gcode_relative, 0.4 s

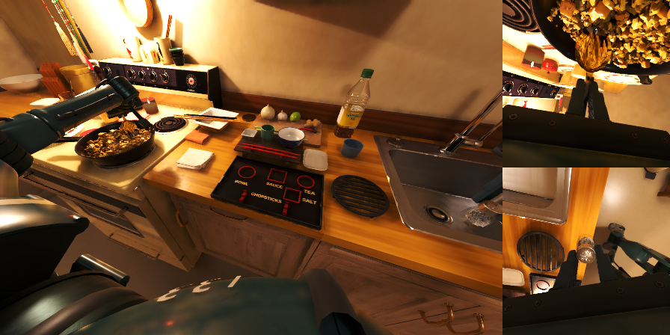R 404 -299 186, 1 0 -100, -91 -42 -1, 28. L 518 709 140, 29 77 -57, -94 35 -1, 8. Base. Head 20 42. Camera 108 29 422, 70 25 -67, 34 -94 0

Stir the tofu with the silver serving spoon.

T1 G91 G1 X0.0 Y0.0 Z0.0 A0.0 B0.0 C0.0 S18.9
T2 G91 G1 X-25.1 Y-49.4 Z0.8 A0.0 B0.0 C0.0 S0.0
